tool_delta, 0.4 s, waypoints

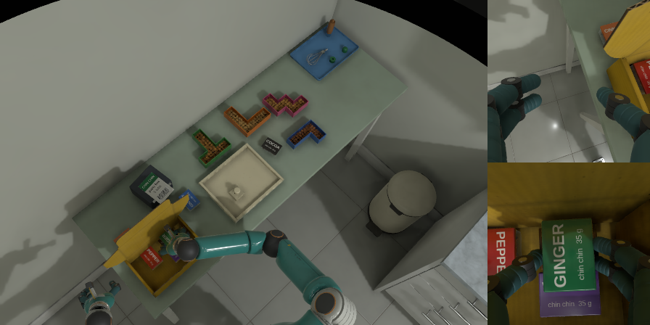R -183 1662 417, -33 88 35, 73 0 68, 48, tips 0 -33 146, 12 32 147, -12 32 147. L -393 1560 226, -24 82 53, 91 0 41, 58, tips 0 39 146, 12 -37 147, -12 -37 147. Base. Camera 1714, 5 91 40, 100 -5 0

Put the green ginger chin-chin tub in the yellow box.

R501500500500500500509t500495500i500505500m500505500 L500500500500500500501t500499500i500500500m500500500 B500500500
